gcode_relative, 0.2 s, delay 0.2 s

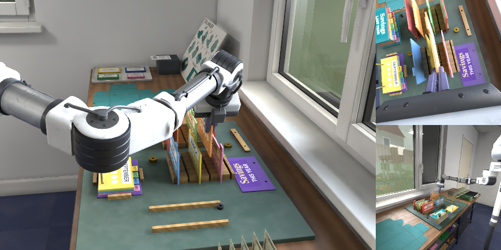R 790 130 174, 0 50 -87, 100 -1 -1, 3. Base. Camera 540 -859 627, 17 90 -40, 98 -18 2

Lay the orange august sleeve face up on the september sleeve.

G91 G1 X-33.3 Y-5.9 Z5.2 A-0.1 B8.0 C0.0 S0.4
